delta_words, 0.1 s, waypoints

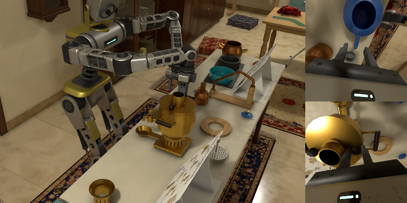R 189 787 1360, 0 100 0, 34 0 94, 31. L 180 962 1715, 0 100 1, -88 -1 47, 48. Base. Camera 1056, 3 52 85, 100 -5 0

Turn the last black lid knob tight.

R away 1 tipaway 0 L right 0 B500500500
